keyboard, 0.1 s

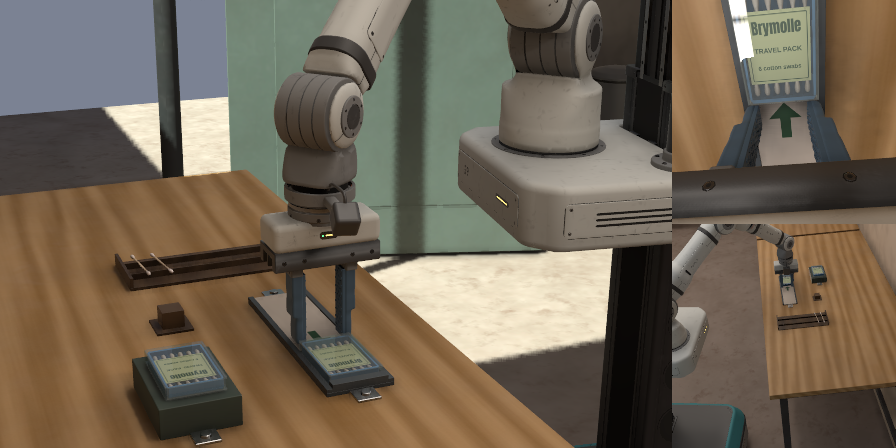R -16 463 1045, 0 100 1, -93 1 -37, 38. Camera 487, 0 32 95, 100 0 0

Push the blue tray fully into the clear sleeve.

> a1 r12 w2 z32
